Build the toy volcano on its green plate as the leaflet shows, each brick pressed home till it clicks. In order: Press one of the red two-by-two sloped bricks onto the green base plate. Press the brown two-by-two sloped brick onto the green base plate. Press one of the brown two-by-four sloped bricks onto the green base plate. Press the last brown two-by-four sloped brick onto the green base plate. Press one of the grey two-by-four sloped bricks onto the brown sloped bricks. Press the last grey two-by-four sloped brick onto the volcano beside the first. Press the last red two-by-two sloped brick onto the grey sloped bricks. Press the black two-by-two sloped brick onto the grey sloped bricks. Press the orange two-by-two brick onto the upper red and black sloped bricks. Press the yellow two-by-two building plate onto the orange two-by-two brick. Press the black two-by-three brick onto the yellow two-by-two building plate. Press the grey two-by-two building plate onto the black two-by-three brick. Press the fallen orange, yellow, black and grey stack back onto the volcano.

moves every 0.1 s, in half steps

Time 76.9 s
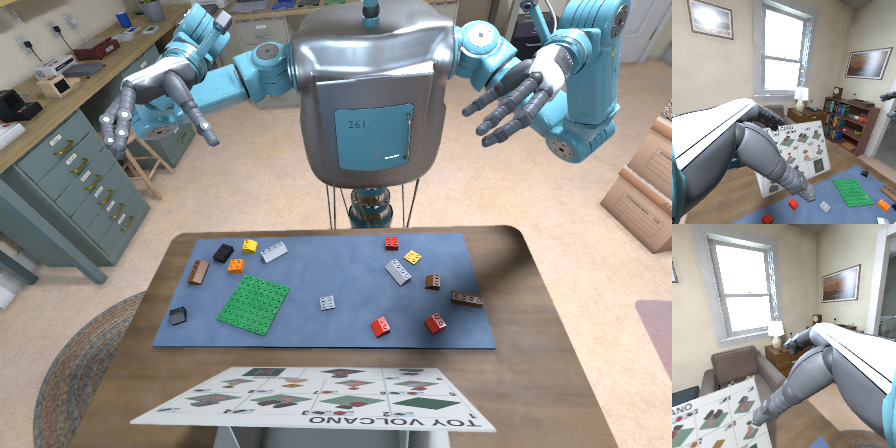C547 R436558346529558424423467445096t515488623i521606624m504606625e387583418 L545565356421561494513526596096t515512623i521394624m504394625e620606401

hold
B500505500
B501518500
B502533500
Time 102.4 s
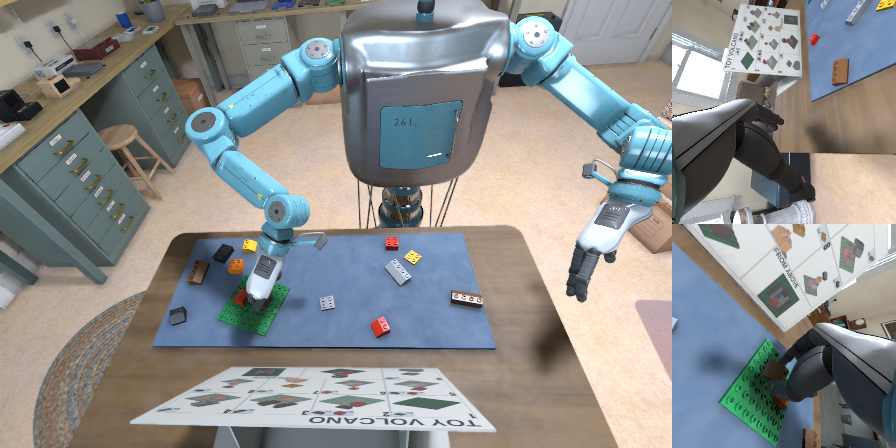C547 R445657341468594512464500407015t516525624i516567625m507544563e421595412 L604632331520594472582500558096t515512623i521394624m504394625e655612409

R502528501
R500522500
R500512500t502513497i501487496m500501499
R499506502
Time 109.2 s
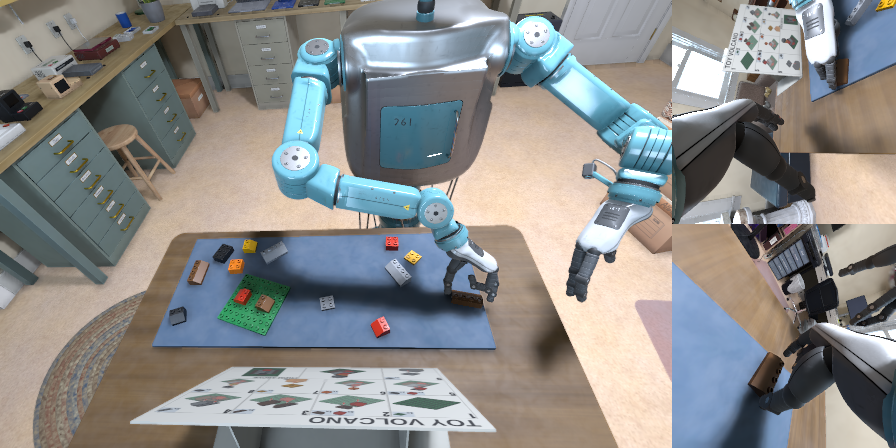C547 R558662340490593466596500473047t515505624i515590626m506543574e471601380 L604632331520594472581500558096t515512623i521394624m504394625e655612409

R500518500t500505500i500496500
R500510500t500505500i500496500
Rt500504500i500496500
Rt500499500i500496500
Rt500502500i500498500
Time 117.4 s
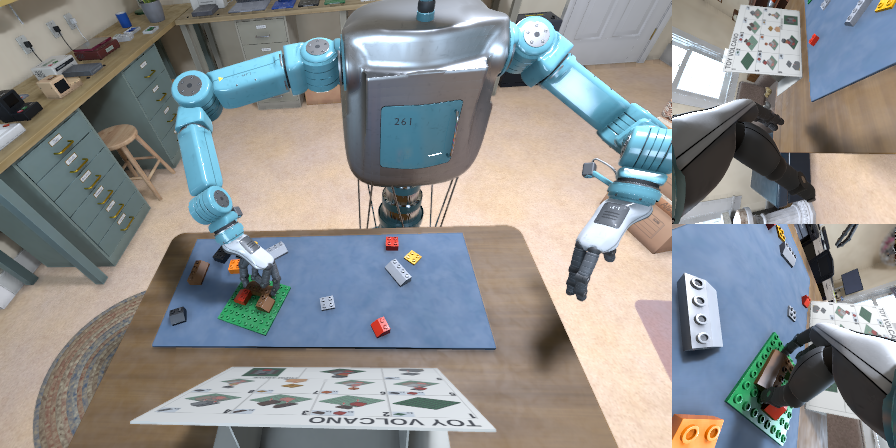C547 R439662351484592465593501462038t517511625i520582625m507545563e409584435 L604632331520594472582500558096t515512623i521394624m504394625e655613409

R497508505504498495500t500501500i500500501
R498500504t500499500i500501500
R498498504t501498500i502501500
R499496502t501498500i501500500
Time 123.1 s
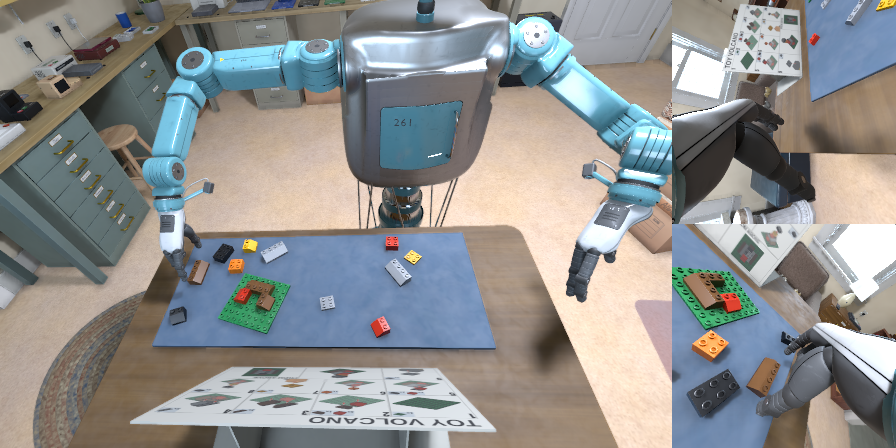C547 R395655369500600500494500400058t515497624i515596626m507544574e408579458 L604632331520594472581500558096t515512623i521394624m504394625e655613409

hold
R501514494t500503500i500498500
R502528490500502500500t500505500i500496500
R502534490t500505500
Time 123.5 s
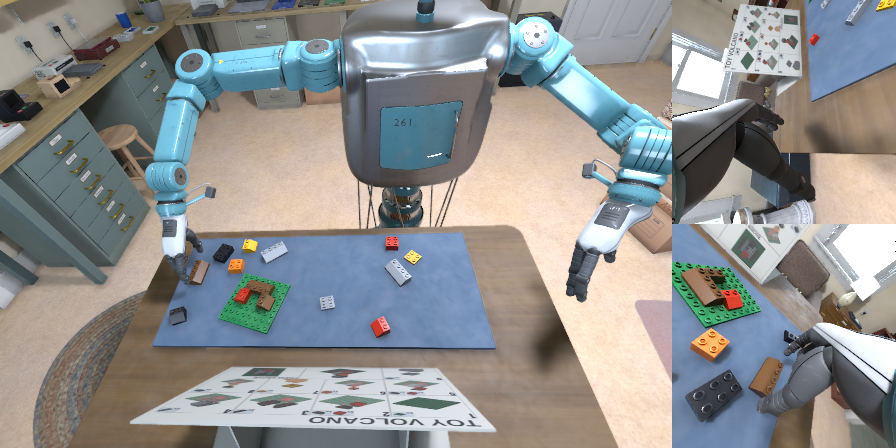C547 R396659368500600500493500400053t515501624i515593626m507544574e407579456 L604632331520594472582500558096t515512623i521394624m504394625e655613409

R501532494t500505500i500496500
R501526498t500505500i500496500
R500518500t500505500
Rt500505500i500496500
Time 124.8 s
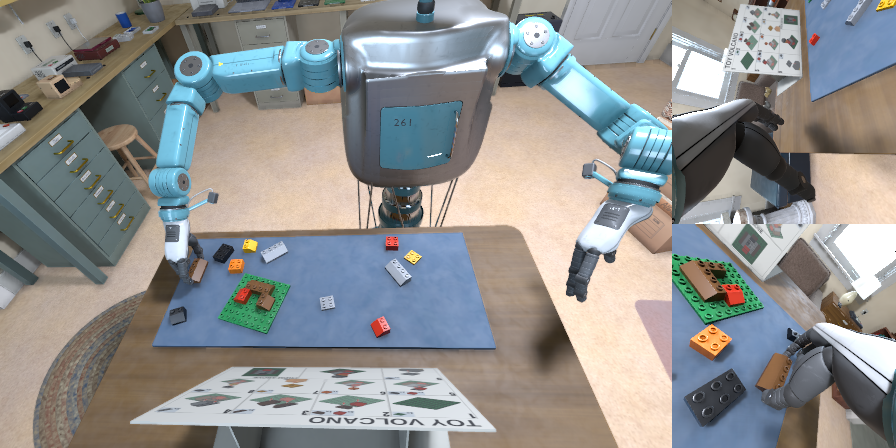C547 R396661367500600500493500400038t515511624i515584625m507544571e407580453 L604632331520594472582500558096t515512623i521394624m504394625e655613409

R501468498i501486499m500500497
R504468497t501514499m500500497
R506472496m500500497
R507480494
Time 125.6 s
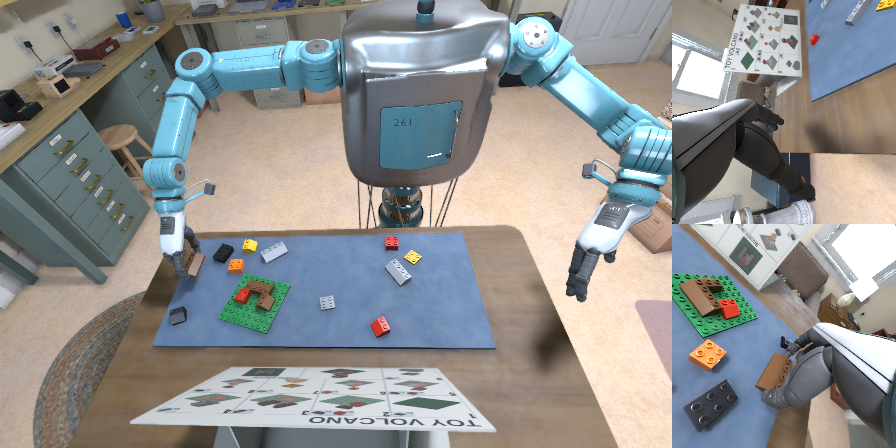C547 R397654366500600500493500400038t515511624i515584625m507544564e407579456 L604632331520594472582500558096t515512623i521394624m504394625e655613409

R501500498500502500500
R510496493500512500500m500501499
R519492487500524500500
R529490480500540500500
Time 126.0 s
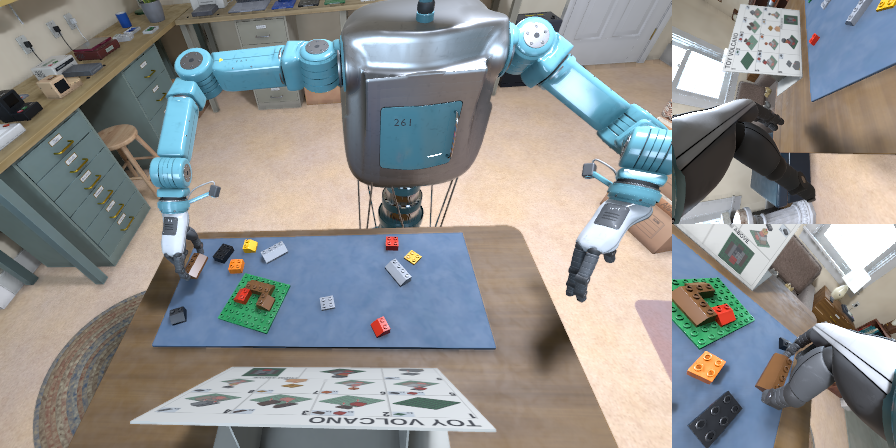C547 R400653364500600501481501402039t515511624i515584625m507545563e407579455 L604632331520594472581500558096t515512623i521394624m504394625e655613409

R537490473500550500500
R543490465500560500500
R545490461500568500500
R547492460497572501500
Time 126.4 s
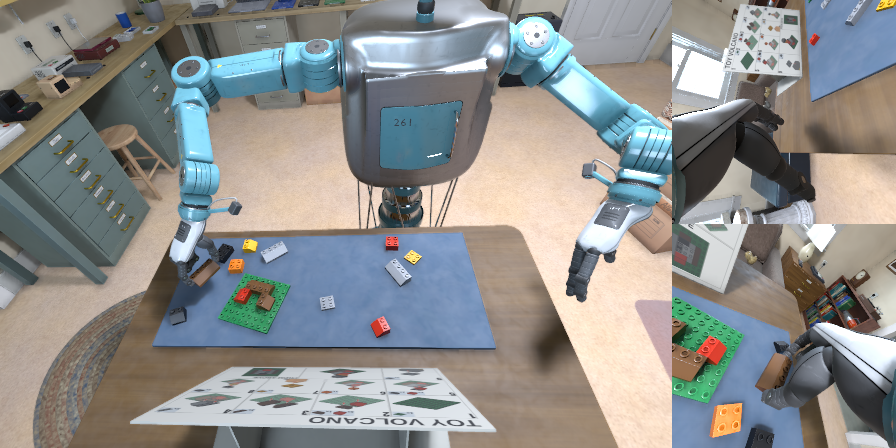C547 R409651357500600501440501420039t515511624i515584625m507545563e407580447 L604632331520594472581500558096t515512623i521394624m504394625e655613409

R549498461497572501500
R551502462500572500500e521514397
R549504461502572501500e533510387
R549506461502572501500e544514388
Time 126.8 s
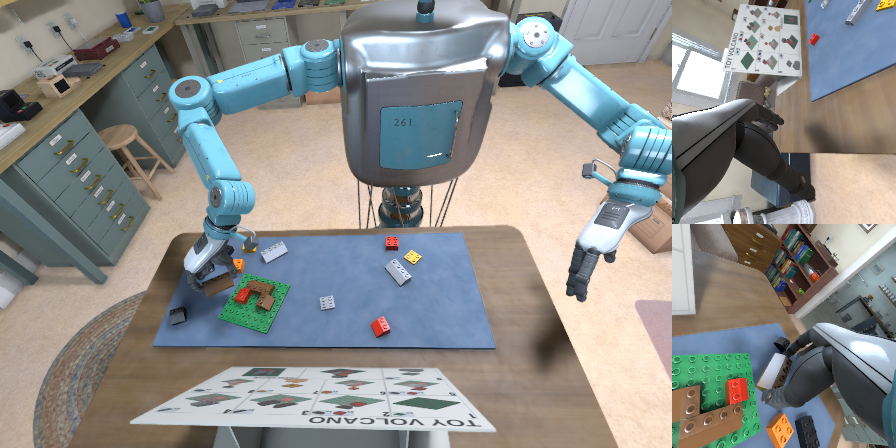C547 R420651349500600500408500462039t515511624i515584625m507545563e412583426 L604632331520594472581500558096t515512623i521394624m504394625e655613409

R550510464500570500500e553516392
R550512464500568500500
R546512464499566502500
R540514470502558501500
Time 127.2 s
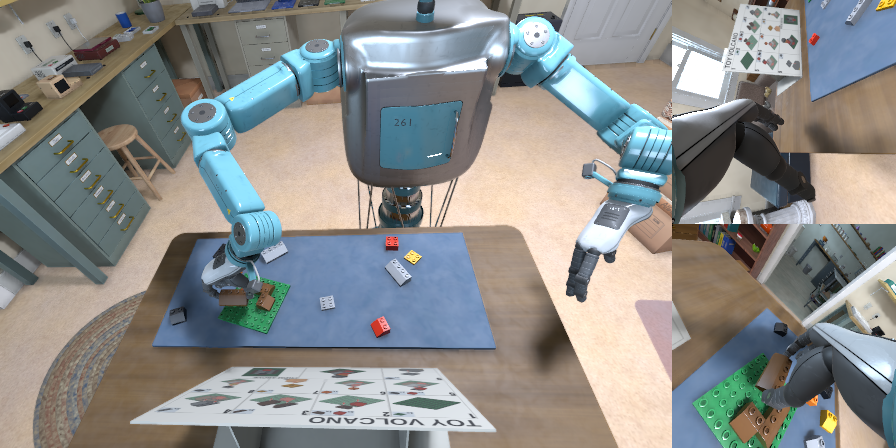C547 R430654341500600500401500510039t515511624i515584625m507545563e424587405 L604632331520594472581500558096t515512623i521394624m504394625e655613409

R532510475500546500500
R524508482500532500500
R514506489500522500500
R507504494
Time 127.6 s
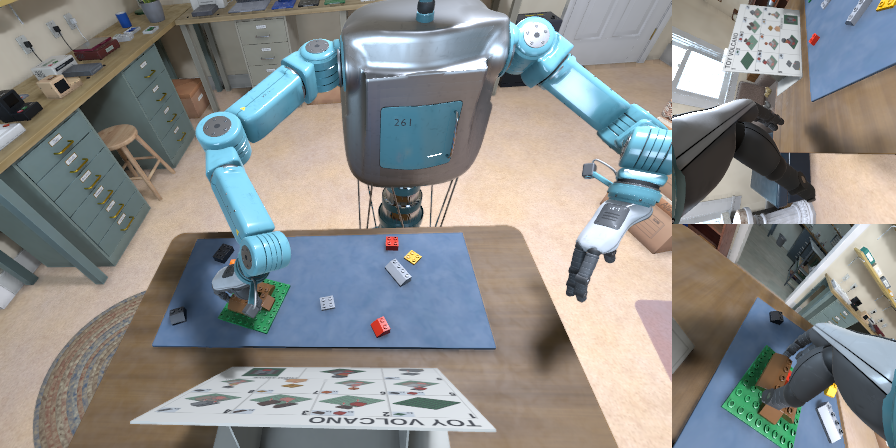C547 R434655338500600500405500531039t515511624i515584625m507545563e433590395 L604632331520594472581500558096t515512623i521394624m504394625e655613409

hold
R500500500499500502500
hold
R500500500500500500500
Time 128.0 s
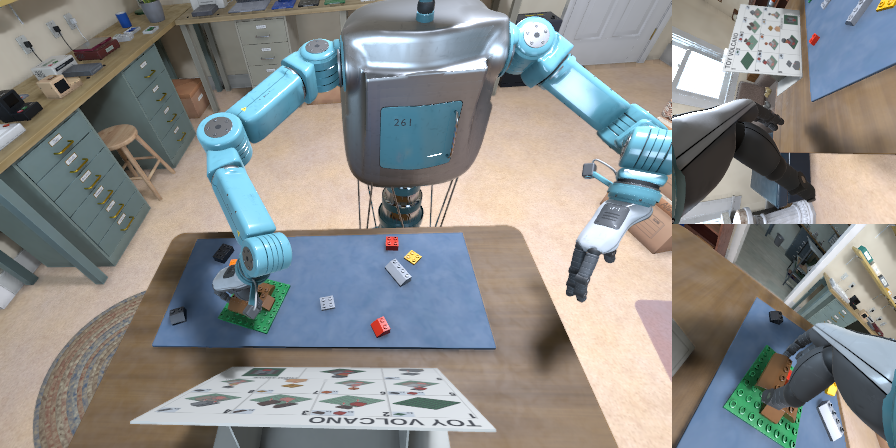C547 R434655337499600500406500533039t515511624i515584625m507545563e434591395 L604632331520594472582500558096t515512623i521394624m504394625e655613409

hold
R500506500
R500514500500498500500
R500522500
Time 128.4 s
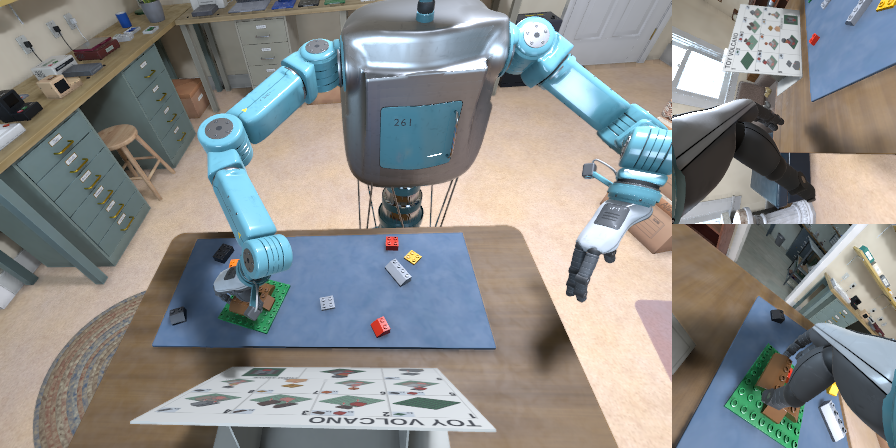C547 R434657337500600500405500532039t515511624i515584625m507545563e434591395 L604632331520594472582500558096t515512623i521394624m504394625e655613409

R498526499
R501520503
R503510504
R503506504
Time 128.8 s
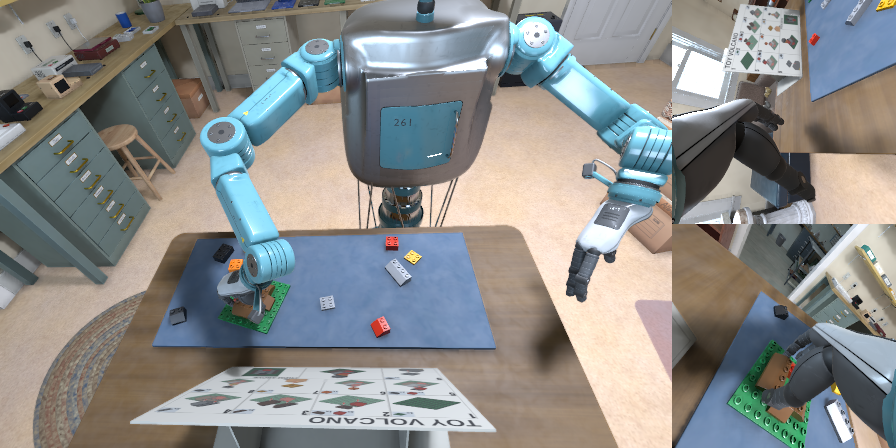C547 R435661338500600500405500532039t515511624i515584625m507545563e435593395 L604632331520594472581500558096t515512623i521394624m504394625e655613409

R502506501
hold
R499502502
R497502501
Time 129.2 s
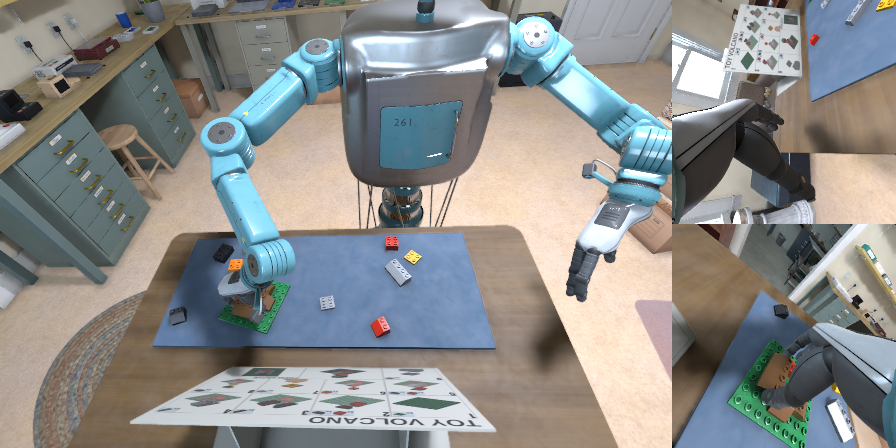C547 R435661338500600500405500532039t516511624i515584625m507545563e435593395 L604632331520594472582500558096t515512623i521394624m504394625e655613409

R495502502
R495502502
hold
hold
R503502499
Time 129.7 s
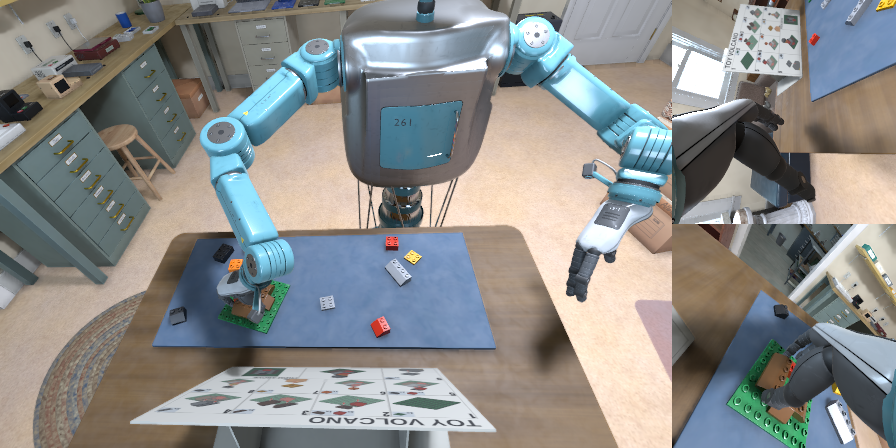C547 R434661338500600500405500532039t516511624i515584625m507545563e434593395 L604632331520594472581500558096t515512623i521394624m504394625e655613409

hold
R501504498
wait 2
R500506500
R500508500t501524496i502476497m500500501
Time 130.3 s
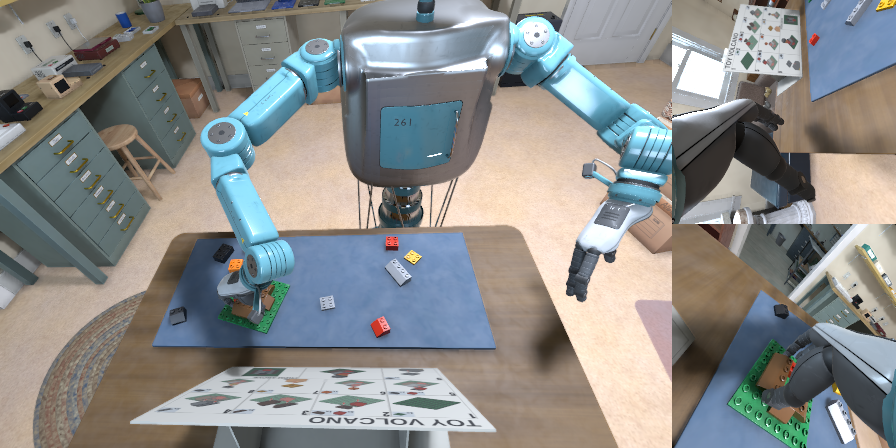C547 R434662338500600500405500532039t515511624i515584625m507545563e435594395 L604632331520594472582500558096t515512623i521394624m504394625e655613409

R501510498t502538490i504462491
R501514498t503542488i505458489
R500520500t503543488i505457488e504500497
R500524500t504542488m500500499
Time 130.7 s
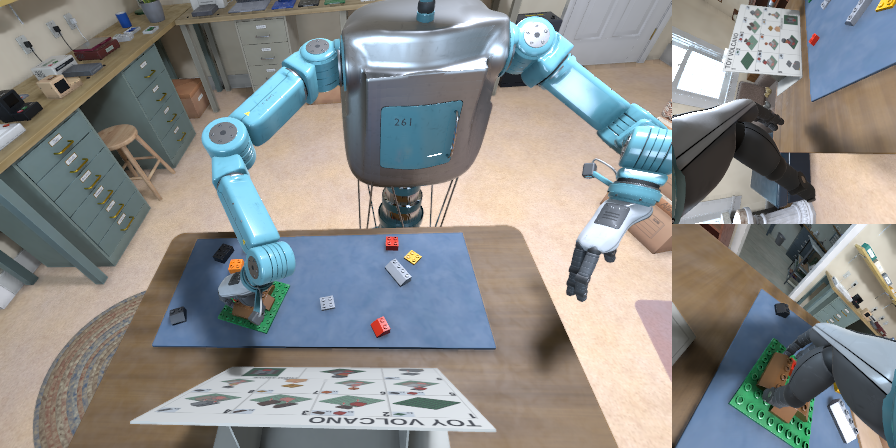C547 R434663338500600499405500532037t514513624i514584625m507545564e435594395 L604632331520594472581500558096t515512623i521394624m504394625e655613409

R500524500
R501530503
R499530502501500494500
R499530502498500490500
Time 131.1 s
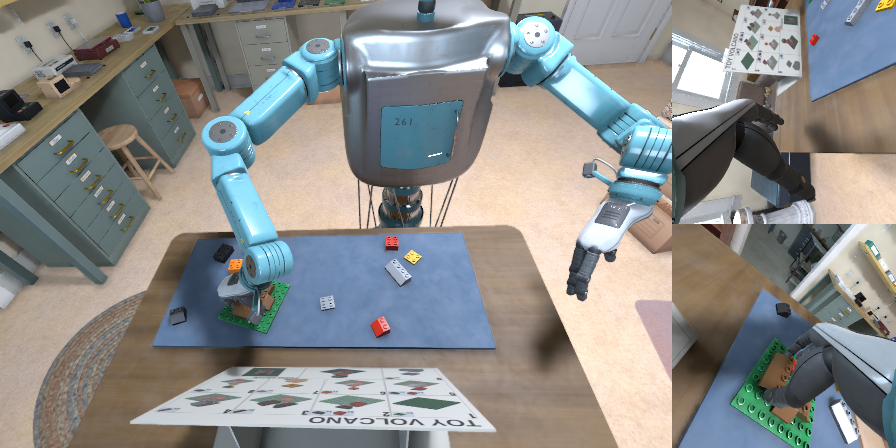C547 R434663338502600498405502532037t513513624i513584625m507545563e435593395 L605632331520594472582500558096t515512623i521394624m504394625e655613409

hold
R501530503501500494500
hold
hold
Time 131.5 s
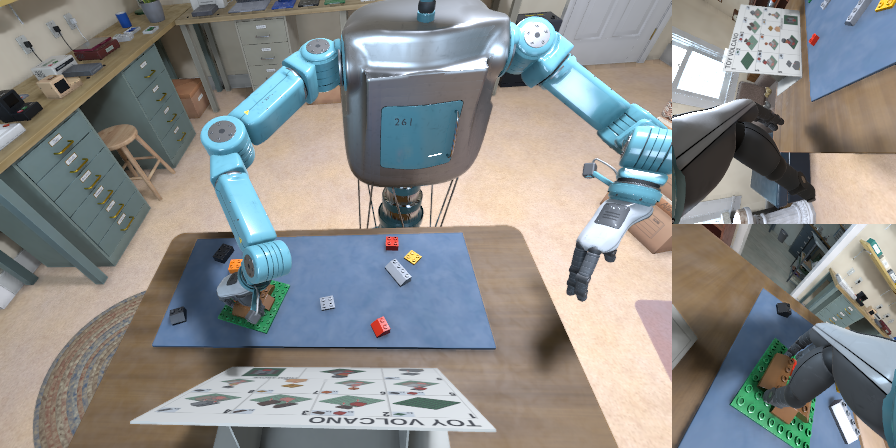C547 R434663338502600498405503532037t513512624i513584625m507545563e434593395 L605632331520594472581500558096t515512623i521394624m504394625e655613409

R503518504503500499500t504533493i505467494
R504508502503500504500t501512499i502489500
R502502501503500504500t499499500i499500500
R501500503t499499500i499501500
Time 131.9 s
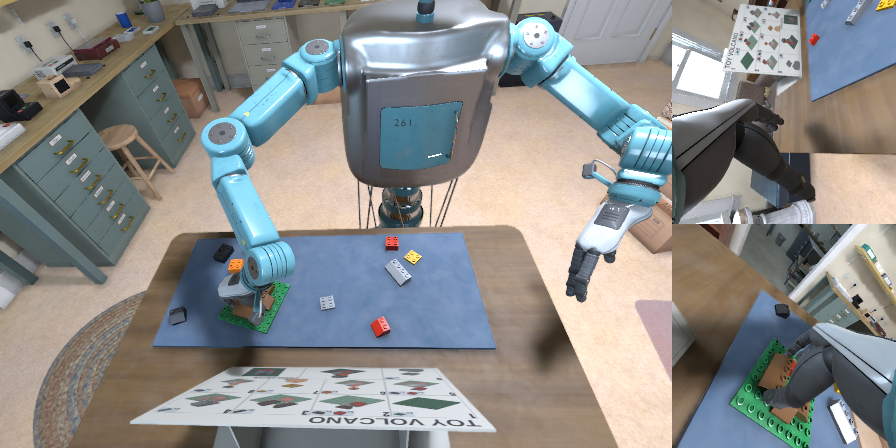C547 R434663338499600500405499532040t514510624i513586625m507545563e435593395 L604632331520594472582500558096t515512623i521394624m504394625e655613409

R501498503t499498500i499501500
R502496501t500498500i500502500
R502488505501496498500t500494500i500505500m500500502
R504480515503490499500t501490500i501510500m500499506
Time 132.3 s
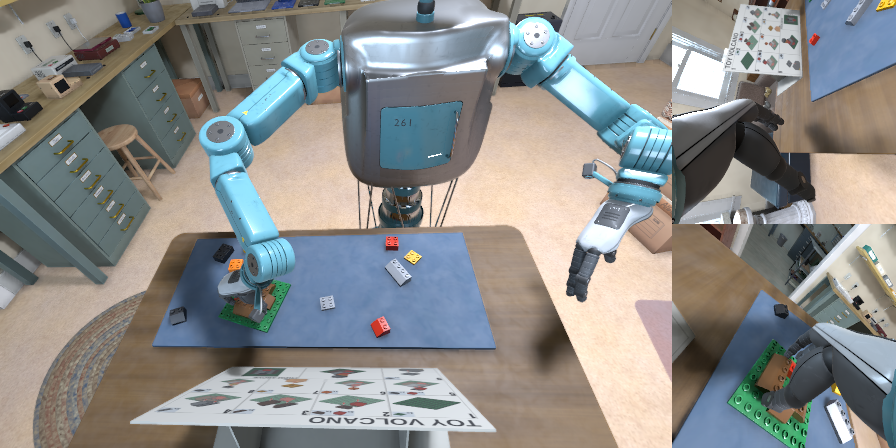C547 R435661339500600501405500530046t513506624i513590625m507545564e434593395 L604632331520594472582500558096t515512623i521394624m504394625e656613409

R506476534507480499500t501488500i502512500m500498507
R514476551510468498500t501492500i502506500m500499507
R520478571514454498500t501497500i501500500m500500505
R524482591521444499500m500501504
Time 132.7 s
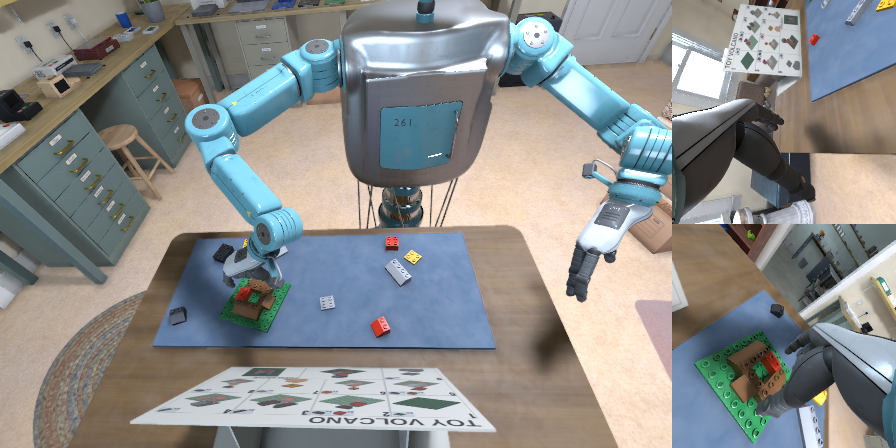C547 R438656352500600509400499503059t515497624i515597625m507543572e426589403 L604632331520594472582500558096t515512623i521394624m504394625e656613409

R526488600522438499500e456480557
R528494601523438502500e462482553
R528500592520442505500e473490543
R525506580517450506500
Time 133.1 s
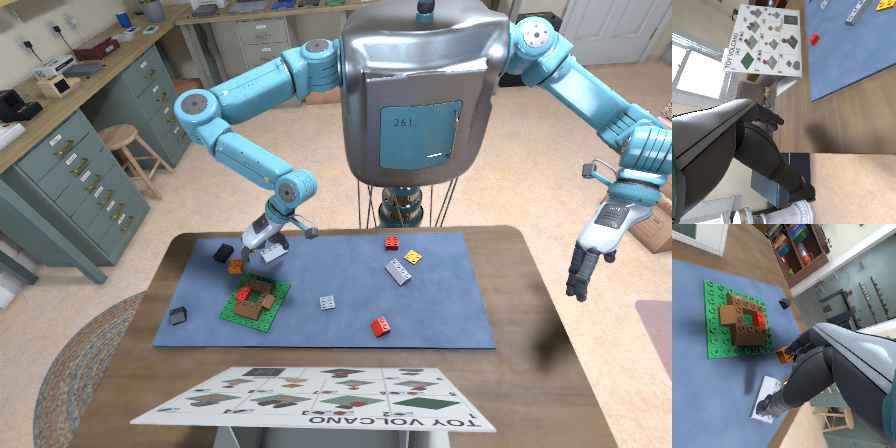C547 R443655373490597521408499460058t515497625i515596625m507544574e417586415 L604632331520594472582500558096t515512623i521394624m504394625e655613409

R519508559514464504500
R512508541510476502500
R506506520504488502500
R501502507502496501500
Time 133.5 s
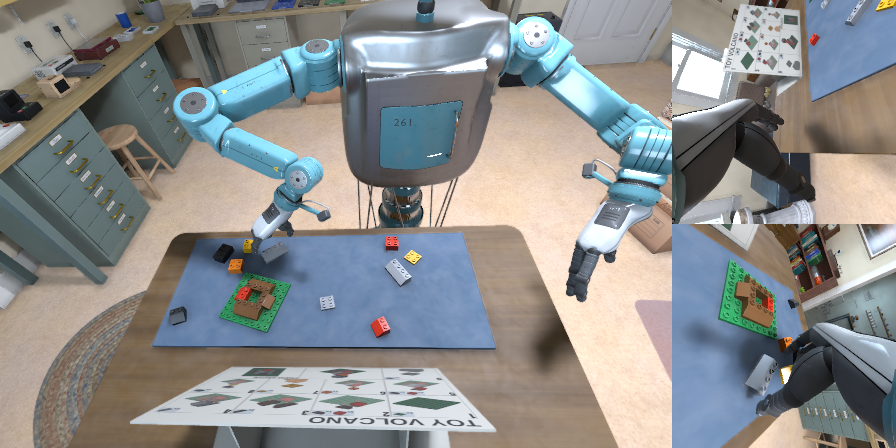C547 R445656380484596524416500446058t515497625i515596625m507544574e415587419 L604632331520594472582500558096t515512623i521394624m504394625e655613409

hold
R500500500
R501504498t500502500i500497500
R497514496t500504500i500494500
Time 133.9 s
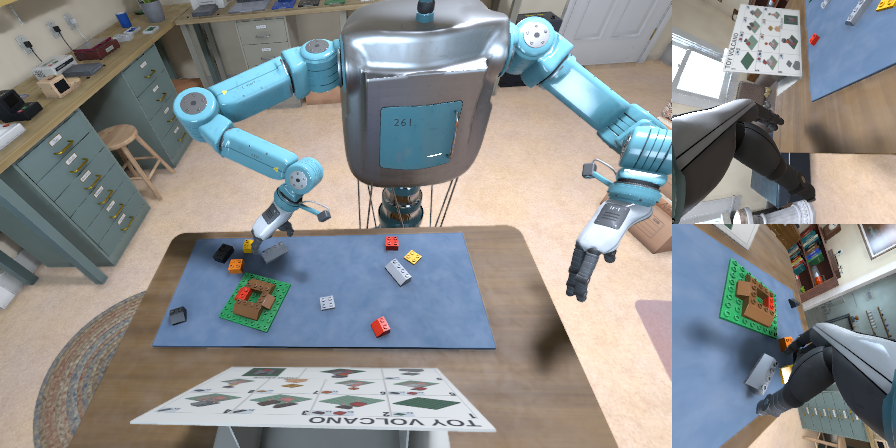C547 R445656380484596525416500446056t515498625i515594625m507544574e415587418 L604632331520594472582500558096t515512623i521394624m504394625e655613409

R494526493t500504500
R494534493500498500500t500504500i500495500
R497534496t500504500i500494500
R501526498t500504500i500494500
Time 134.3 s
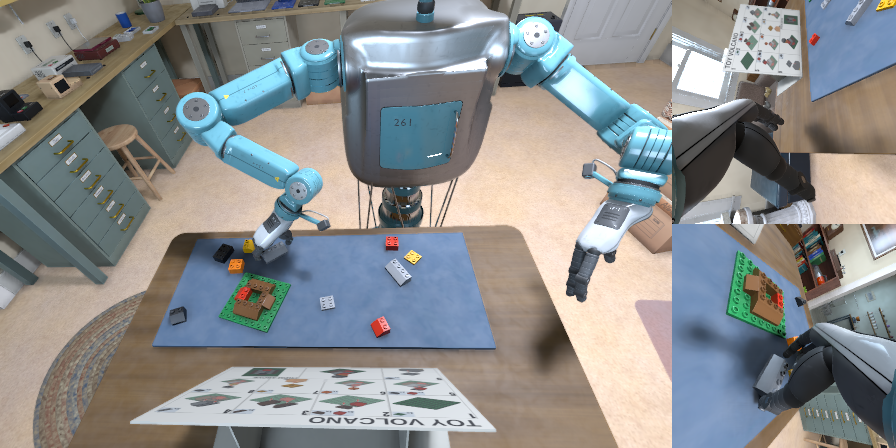C547 R444663379484595525416500445047t515503625i515587625m507544574e416589417 L604632331520594472582500558096t515512623i521394624m504394625e655613409

R500518500t500504500i500494500
Rt500504500i500494500
Rt500504500i500495500
Rt500499500i501500500
Rt500504500i501495500
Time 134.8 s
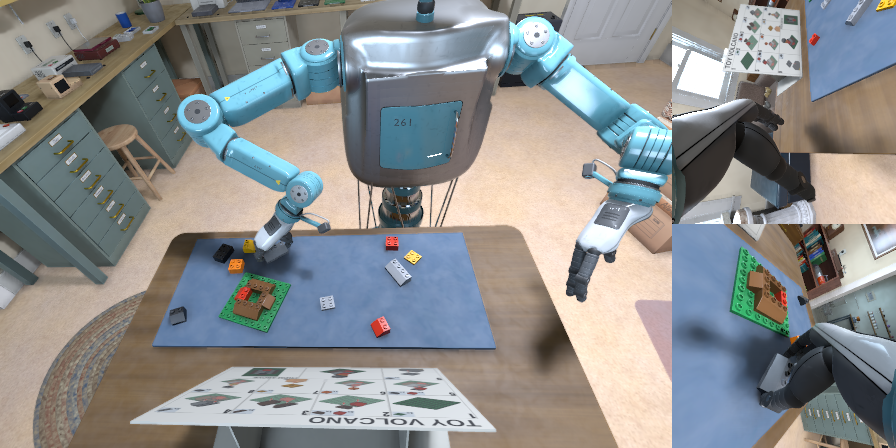C547 R444665379484596525416500445042t515506625i515582625m507544574e416590417 L604632331520594472582500558096t515512623i521394624m504394625e655613409

Rt500509500i501490500m500500497
Rt501514500i501486499
R500496500m500500497
R500490500t501515499i501487498m500500497
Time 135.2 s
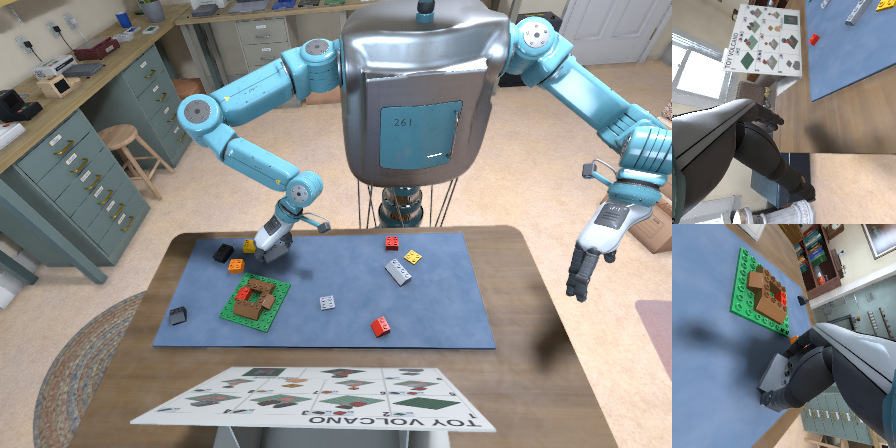C547 R444664379484596525416500445040t515507625i515581626m507544571e416590417 L604632331520594472582500558096t515512623i521394624m504394625e655613409

R500480500t501514499m500500497
R500472500m500500497
R501468498m500500497
R500468496
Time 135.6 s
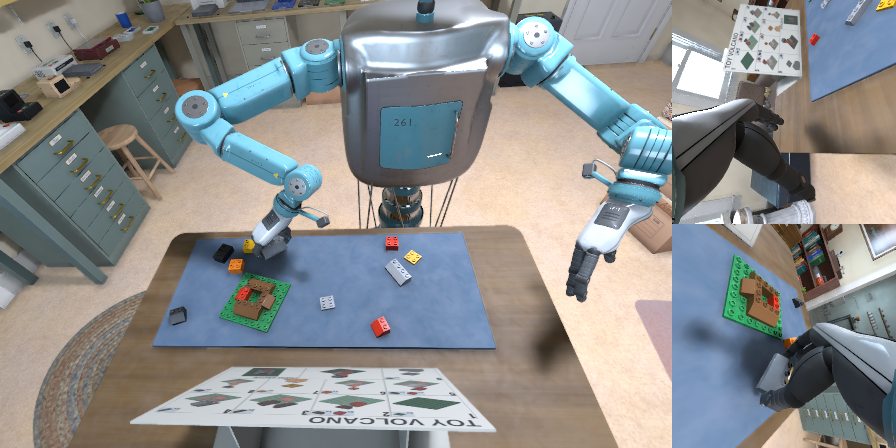C547 R444659379484596525416500445040t516507624i515581625m507544567e416588418 L604632331520594472582500558096t515512623i521394624m504394625e655613409

R499474493m500500497
R497482492
R499490493
R499496497m500501498
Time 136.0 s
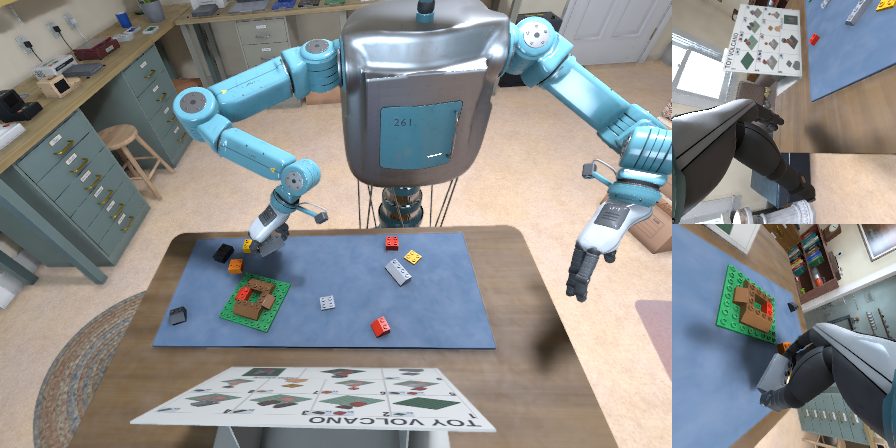C547 R444655378484596525416500445040t516507624i515581625m507544565e415587419 L604632331520594472582500558096t515512623i521394624m504394625e655613409

hold
hold
R500500496500488500500
R499500488500474500500
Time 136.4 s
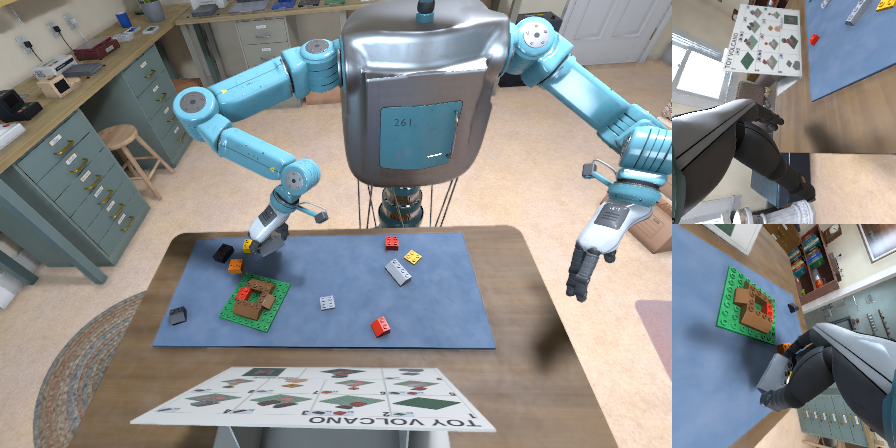C547 R444655377484596525417500444041t516507624i515581625m507545563e415586419 L604632331520594472582500558096t515512623i521394624m504394625e655613409

R497500483500460500500
R497500479498448499500
R496498476498438499500
R497496474500432500500
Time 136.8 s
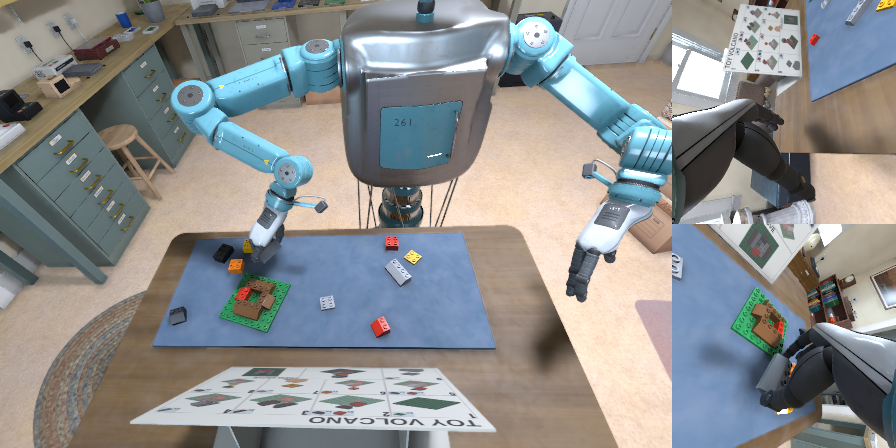C547 R443654372476596516444500417041t516507624i515581625m507545563e412585426 L604632331520594472582500558096t515512623i521394624m504394625e655613409

R495496473500430500500
R495498473500430500500
R495498473500430500500
R493498472499430497500
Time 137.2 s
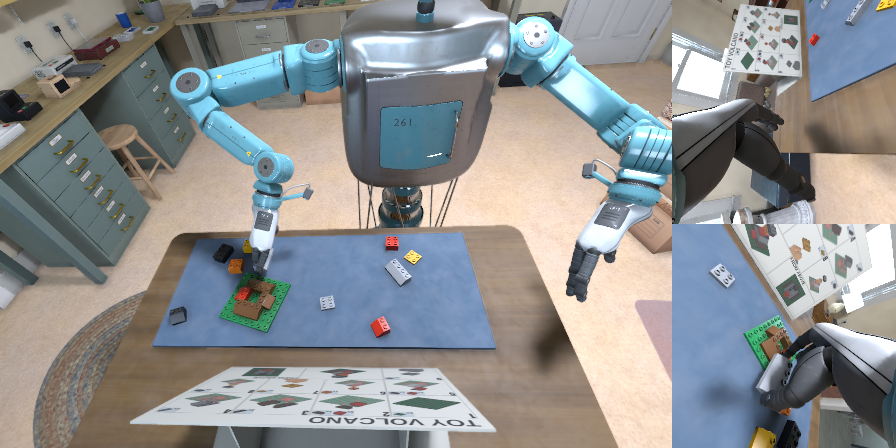C547 R442654366470595502493500400041t516507624i515581625m507545563e409583438 L604632331520594472582500558096t515512623i521394624m504394625e655613409

R493498472501430498500
R493498472500430500500
R492498474500432500500
R492500474499436497500
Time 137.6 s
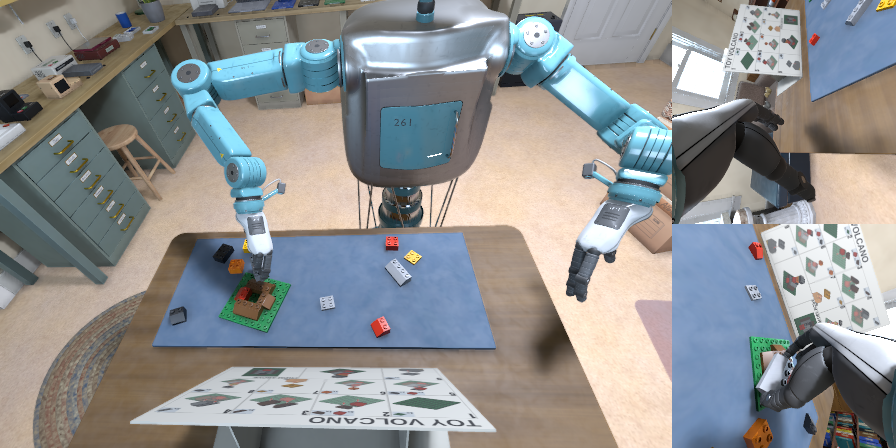C547 R440654360473596489543501410041t516507624i515581625m507545563e408581445 L604632331520594472582500558096t515512623i521394624m504394625e655613409

R494500475498440499500
R493502477500444500500
R495502478500444500500
R495504478500446500500
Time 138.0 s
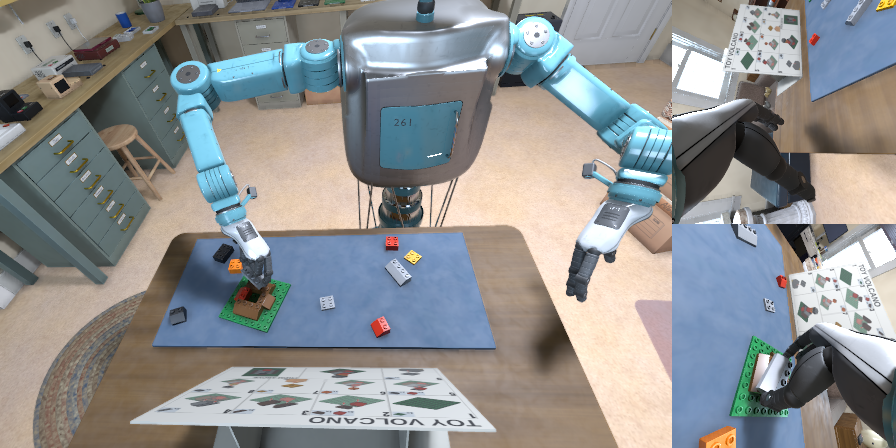C547 R439654354481596478576501435041t516507624i515581625m507545563e408581442 L604632331520594472581500558096t515512623i521394624m504394625e655613409

R496504480500450500500
R498504486498460499500e504502467
R499504488498470499500e505498469
R498502490500478500500
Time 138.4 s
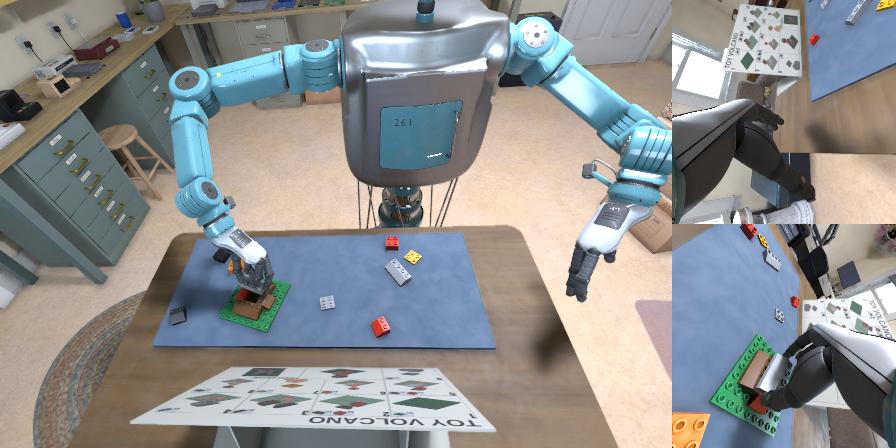C547 R438655351488596473591500458041t516507624i515581625m507545563e409582435 L604632331520594472582500558096t515512623i521394624m504394625e655613409

R498504495500484500500
R499502497500490500500
hold
hold
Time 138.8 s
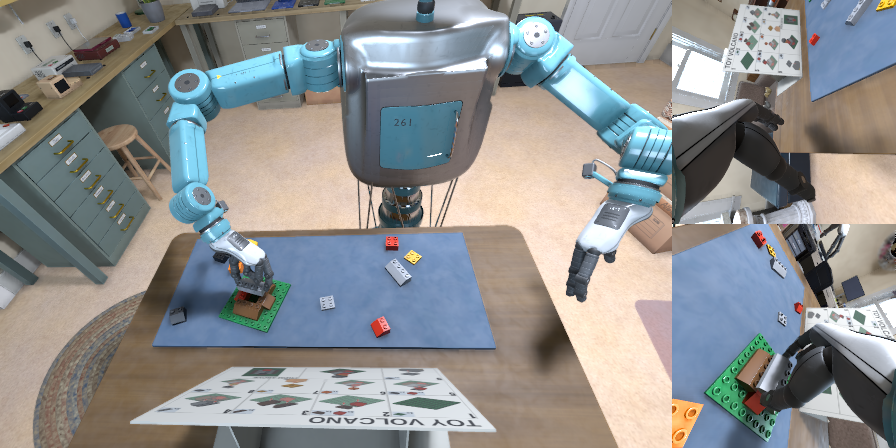C547 R438655350491596472595500468041t516507624i515581625m507545563e410582433 L604632331520594472582500558096t515512623i521394624m504394625e655613409

R502502501
R503506504
R506508507500502500500
R504510506
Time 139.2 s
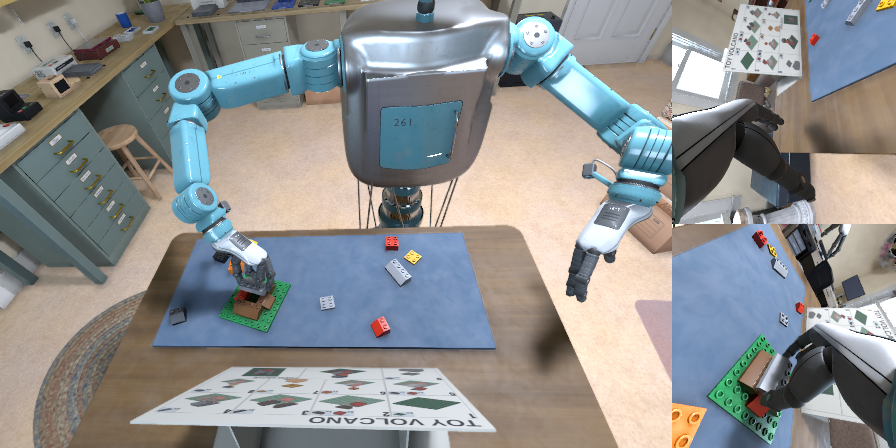C547 R439656351490596472594500467041t516507624i515581625m507545563e410582433 L604632331520594472582500558096t515512623i521394624m504394625e655613409

R501510503
R496506498
R495502496
R498502495
